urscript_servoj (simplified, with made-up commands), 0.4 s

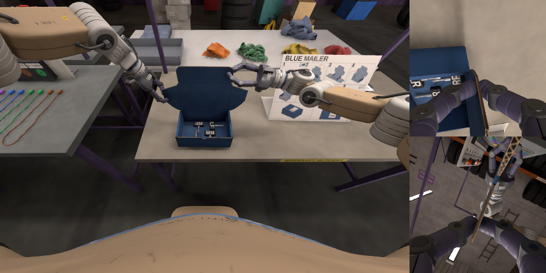R joints 78 34 -99 62 21 52 -22, 560 -94 278, 18 98 4, -91 18 -37, 0, tips 0 -7 145, 0 7 146. L joints 107 18 -122 59 -46 34 -33, 571 168 159, 18 -39 -90, 98 7 16, 0, tips 0 7 145, 0 -7 146. Torso joints 490. Base. Head 0 55. Camera 96 0 548, 57 0 -82, 0 -100 0
right: servoj([1.3608, 0.5985, -1.7355, 1.0751, 0.3747, 0.9023, -0.3831])
right: rq_move(255)
right: set_thumb([0.000, -0.007, 0.145])
right: set_index([0.000, 0.007, 0.146])
left: servoj([1.8694, 0.3088, -2.1343, 1.0256, -0.8001, 0.6018, -0.5757])
left: rq_move(255)
left: set_thumb([0.000, 0.007, 0.145])
left: set_index([0.000, -0.007, 0.146])
set_torso([0.490])
set_base([0.000, 0.000, 0.0000])
set_head([-0.0004, 0.9587])

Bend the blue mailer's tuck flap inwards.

right: servoj([1.3537, 0.5911, -1.8749, 1.0685, 0.6189, 0.9005, -0.8876])
right: set_thumb([0.000, 0.016, 0.132])
right: set_index([0.000, -0.026, 0.124])
left: servoj([1.8688, 0.3066, -2.1364, 1.0192, -0.8001, 0.6056, -0.5770])
left: set_thumb([0.000, -0.016, 0.131])
left: set_index([0.000, 0.027, 0.123])
set_base([0.000, 0.000, 0.0002])
